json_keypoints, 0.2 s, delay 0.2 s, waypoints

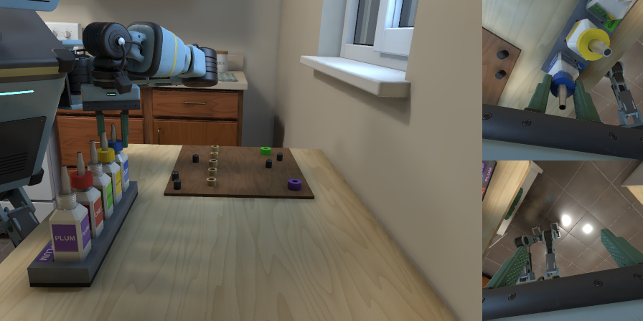R 358 -279 1041, 0 0 -100, 0 -100 0, 110. L 384 146 920, 0 -1 -100, -52 -86 0, 33. Base. Camera 1062 -317 1153, -56 76 -32, 80 60 4
{"right": {"points": [357.8, -279.3, 1161.0, 357.9, -214.3, 1041.0, 357.9, -344.3, 1041.0]}, "left": {"points": [383.2, 146.6, 1039.9, 369.9, 123.3, 919.9, 397.3, 168.6, 919.8]}, "base": [0.0, 0.0, 0.000]}

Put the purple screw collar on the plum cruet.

{"right": {"points": [357.9, -279.2, 1161.1, 358.0, -214.2, 1041.1, 357.9, -344.2, 1041.0]}, "left": {"points": [382.6, 145.9, 1038.4, 366.1, 118.0, 918.6, 399.7, 172.5, 918.3]}, "base": [-0.6, -0.3, 0.000]}
